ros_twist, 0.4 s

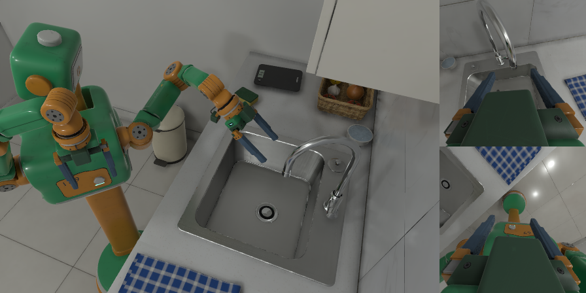R 223 44 1188, 0 0 -100, 0 -100 0, 80. L 274 498 1150, 59 50 -64, 64 -77 -1, 80. Camera 754 131 1820, -60 27 -75, 40 92 1

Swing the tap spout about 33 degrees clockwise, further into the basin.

right_twist: {linear: {x: -0.001, y: 0.000, z: 0.000}, angular: {x: 0.00, y: 0.00, z: 0.00}}
right_gripper: {position: 0.080}
left_twist: {linear: {x: -0.020, y: -0.013, z: 0.020}, angular: {x: 0.00, y: 0.00, z: 0.00}}
left_gripper: {position: 0.080}
